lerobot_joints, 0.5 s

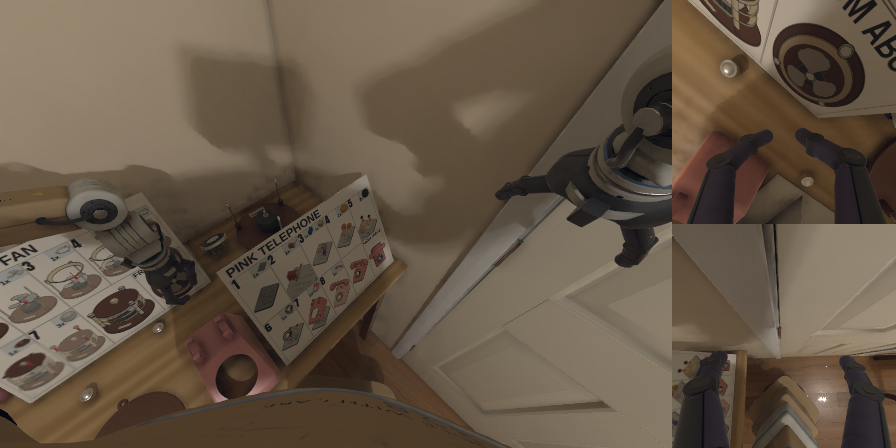R joints 155 18 -114 138 -77 28 -31, 323 -269 1221, 37 -37 -85, -71 -71 0, 126, tips 0 -74 146, 0 74 147. L joints 77 62 -102 102 -67 -11 -49, 325 411 880, 0 0 -100, 100 5 0, 25, tips 0 21 146, 0 -21 146. Torso joints 596. Base. Camera 93 9 1461, 64 6 -77, 9 -100 0
{"right_j1.pos": 154.9, "right_j2.pos": 17.6, "right_j3.pos": -113.7, "right_j4.pos": 137.5, "right_j5.pos": -76.9, "right_j6.pos": 27.8, "right_j7.pos": -30.7, "right_grip.pos": 100, "right_thumb_x.pos": 0.0, "right_thumb_y.pos": -74.4, "right_thumb_z.pos": 146.1, "right_index_x.pos": 0.0, "right_index_y.pos": 73.8, "right_index_z.pos": 146.7, "left_j1.pos": 76.7, "left_j2.pos": 61.9, "left_j3.pos": -101.8, "left_j4.pos": 101.6, "left_j5.pos": -67.5, "left_j6.pos": -11.0, "left_j7.pos": -48.7, "left_grip.pos": 20, "left_thumb_x.pos": 0.0, "left_thumb_y.pos": 21.3, "left_thumb_z.pos": 146.1, "left_index_x.pos": 0.0, "left_index_y.pos": -20.5, "left_index_z.pos": 146.3, "t1.pos": 595.8, "forward.pos": 0.0, "left.pos": 0.0, "turn_left.pos": 0.0}

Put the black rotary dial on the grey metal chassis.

{"right_j1.pos": 154.9, "right_j2.pos": 17.5, "right_j3.pos": -113.7, "right_j4.pos": 137.4, "right_j5.pos": -76.9, "right_j6.pos": 27.9, "right_j7.pos": -30.7, "right_grip.pos": 100, "right_thumb_x.pos": 0.0, "right_thumb_y.pos": -74.4, "right_thumb_z.pos": 146.1, "right_index_x.pos": 0.0, "right_index_y.pos": 73.6, "right_index_z.pos": 146.8, "left_j1.pos": 76.7, "left_j2.pos": 62.0, "left_j3.pos": -101.8, "left_j4.pos": 101.7, "left_j5.pos": -67.4, "left_j6.pos": -11.1, "left_j7.pos": -48.7, "left_grip.pos": 20, "left_thumb_x.pos": 0.0, "left_thumb_y.pos": 21.5, "left_thumb_z.pos": 146.2, "left_index_x.pos": 0.0, "left_index_y.pos": -19.8, "left_index_z.pos": 146.2, "t1.pos": 595.8, "forward.pos": -0.1, "left.pos": -0.7, "turn_left.pos": -9.6}
